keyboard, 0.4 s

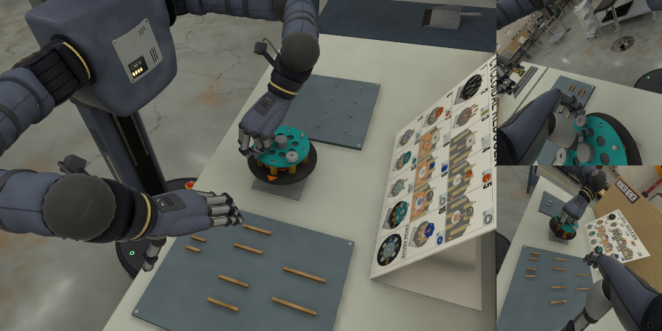R -141 515 330, 0 100 0, 78 0 63, 96, tips 15 -26 115, 21 119 115, 4 121 117, -12 121 113, -28 117 92. L -30 593 603, 1 100 2, 80 -2 60, 25, tips 15 -26 124, 24 -66 126, 7 -66 125, -10 -42 56, -22 -41 51. Base. Camera 707, -7 73 68, 100 9 0

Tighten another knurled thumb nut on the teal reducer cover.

L> q39 thumb 0 0 1 index -1 1 0 middle 0 -1 1 ring 0 1 4 little 1 2 5
